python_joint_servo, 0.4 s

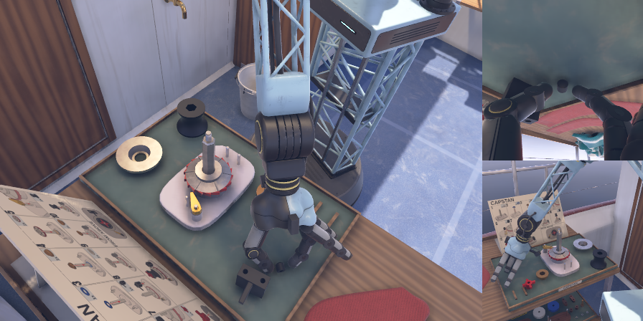R joints -19 53 29 104 141 -10 86, 587 541 41, 10 41 -90, -97 25 1, 30, tips 0 -28 176, 30 125 157, 0 25 178, -30 125 157. Torso joints 585. Camera 820 709 699, -34 -51 -79, -88 47 7
arm.servo_j([-0.327, 0.931, 0.507, 1.807, 2.461, -0.167, 1.493])
arm.gripper.move(0.030)
arm.move_thumb(0.000, -0.028, 0.176)
arm.move_index(0.030, 0.125, 0.157)
arm.move_middle(0.000, 0.025, 0.178)
arm.move_ring(-0.030, 0.125, 0.157)
torso.move(0.585)

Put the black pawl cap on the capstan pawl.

arm.servo_j([-0.337, 0.941, 0.495, 1.802, 2.457, -0.155, 1.498])
arm.move_thumb(0.000, -0.027, 0.176)
